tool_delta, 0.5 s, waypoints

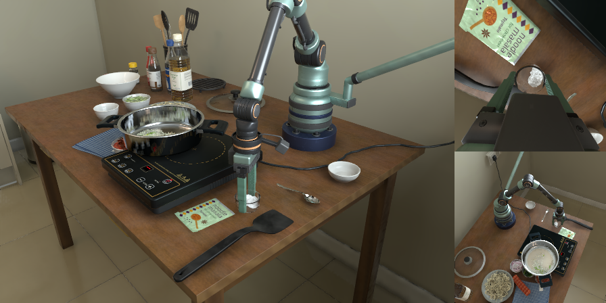R 34 532 788, 0 100 0, 35 0 94, 61. Camera 556, -1 45 89, 100 3 0

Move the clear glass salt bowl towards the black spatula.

R500500502500500500516
